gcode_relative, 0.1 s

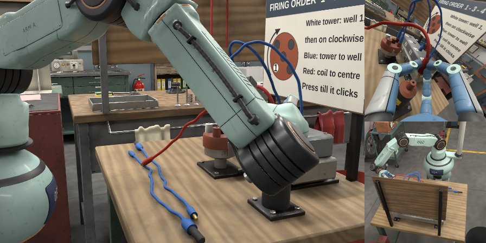R 494 -299 192, 57 82 -1, 82 -57 5, 7, tips 0 -16 146, 9 6 142, -3 7 142. Base. Camera 102 -856 326, 33 92 -21, 94 -34 -1

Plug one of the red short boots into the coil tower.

G91 G1 X1.8 Y-0.7 Z-6.6 A0.3 B-0.1 C0.1 S0.0
